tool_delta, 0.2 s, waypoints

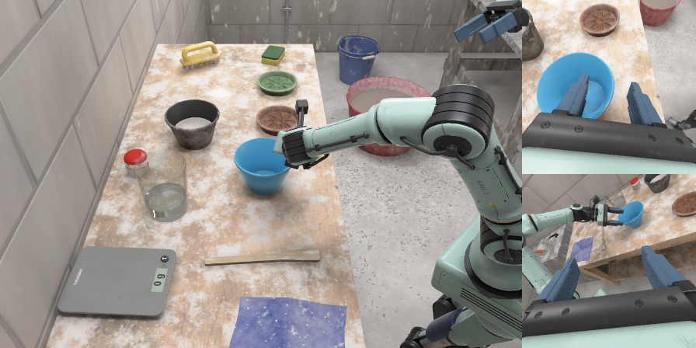R 467 454 973, -84 45 -30, -11 41 91, 94. L 78 703 883, 0 64 77, 96 22 -18, 59. Camera 847, 0 66 75, 100 0 0

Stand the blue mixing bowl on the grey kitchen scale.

L500499500500500500500
